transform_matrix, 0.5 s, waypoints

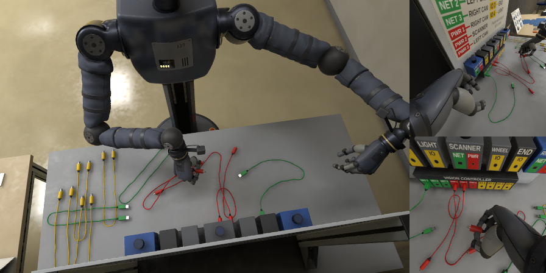R 420 33 130, -18 50 -85, 87 -32 -38, 4, tips 18 33 106, 18 59 108, 6 45 63, -10 43 56, -22 42 51. L 502 490 296, -29 -37 -88, -79 62 0, 15, tips 15 -25 124, 15 -68 125, 7 -43 74, -10 -40 66, -22 -39 60. Base. Camera 709 6 1108, -40 7 -91, 15 99 1
right matrix: 0.463 0.869 -0.177 0.420 0.801 -0.324 0.504 0.033 0.380 -0.375 -0.845 0.130; gripper: 0.004; thumb: 0.018 0.033 0.106; index: 0.018 0.059 0.108; middle: 0.006 0.045 0.063; ring: -0.010 0.043 0.056; little: -0.022 0.042 0.051
left matrix: -0.546 -0.785 -0.293 0.502 -0.692 0.619 -0.370 0.490 0.472 0.001 -0.881 0.296; gripper: 0.015; thumb: 0.015 -0.025 0.124; index: 0.015 -0.068 0.125; middle: 0.007 -0.043 0.074; ring: -0.010 -0.040 0.066; little: -0.022 -0.039 0.060
base: 0.000 0.000 0.000

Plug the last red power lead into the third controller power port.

right matrix: 0.865 0.501 0.006 0.489 0.382 -0.667 0.639 0.044 0.324 -0.551 -0.769 0.126; gripper: 0.000; thumb: 0.018 0.037 0.104; index: 0.019 0.052 0.104; middle: 0.006 0.045 0.062; little: -0.022 0.042 0.050
left matrix: -0.545 -0.785 -0.293 0.502 -0.692 0.619 -0.371 0.490 0.473 0.001 -0.881 0.296; thumb: 0.015 -0.024 0.124; little: -0.021 -0.039 0.060
